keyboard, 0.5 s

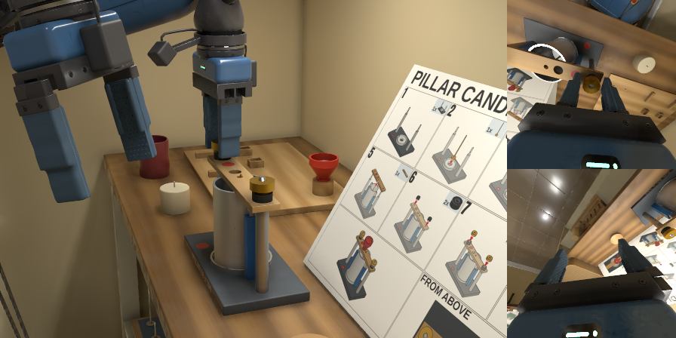R -125 172 523, 24 97 -6, 37 -3 93, 94. L -44 252 855, 0 100 0, -42 0 91, 40. Base. Camera 1254, 0 32 95, 100 0 0

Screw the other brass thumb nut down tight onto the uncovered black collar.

L> r1 q64
